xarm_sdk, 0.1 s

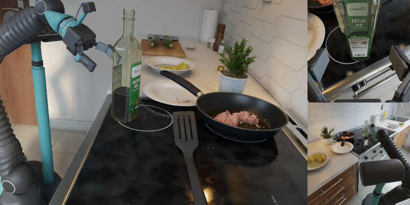R 409 172 1051, 81 28 -51, 33 -94 0, 96. Camera 984 -213 1250, -65 65 -40, 68 73 8
arm.set_servo_cartesian([409.4, 172.3, 1051.4, 179.8, -59.5, 19.4])
arm.set_gripper_position(850)

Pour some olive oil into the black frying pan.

arm.set_servo_cartesian([408.9, 172.5, 1051.6, 180.0, -60.1, 19.3])
